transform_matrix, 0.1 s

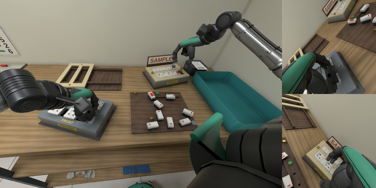R 417 -516 191, -1 0 -100, 100 -1 -1, 55, tips 15 12 125, 24 82 125, 7 82 125, -10 40 66, -21 39 60. L 431 -59 89, -1 -1 -100, -67 74 0, 41, tips 15 -19 124, 23 -75 125, 6 -75 125, -10 -43 56, -22 -42 51. Base. Head -35 37. Camera 132 -51 435, 56 -46 -68, -57 -82 8
right matrix: 0.007 1.000 -0.006 0.417 1.000 -0.007 0.003 -0.516 0.003 -0.006 -1.000 0.191; gripper: 0.055; thumb: 0.015 0.012 0.125; index: 0.024 0.082 0.125; middle: 0.007 0.082 0.125; ring: -0.010 0.040 0.066; little: -0.021 0.039 0.060
left matrix: -0.745 -0.667 -0.006 0.431 -0.667 0.745 -0.008 -0.059 0.010 -0.002 -1.000 0.089; gripper: 0.041; thumb: 0.015 -0.019 0.124; index: 0.023 -0.075 0.125; middle: 0.006 -0.075 0.125; ring: -0.010 -0.043 0.056; little: -0.022 -0.042 0.051
base: 0.000 0.000 0.000
head: -0.617 0.641

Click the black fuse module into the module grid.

right matrix: 0.007 1.000 -0.006 0.416 1.000 -0.007 0.003 -0.516 0.003 -0.006 -1.000 0.191; middle: 0.007 0.082 0.126
left matrix: -0.745 -0.667 -0.016 0.430 -0.667 0.745 -0.010 -0.058 0.019 0.003 -1.000 0.079; gripper: 0.026; thumb: 0.016 -0.031 0.122; index: 0.023 -0.069 0.124; middle: 0.006 -0.070 0.123; ring: -0.010 -0.042 0.056; little: -0.022 -0.041 0.052
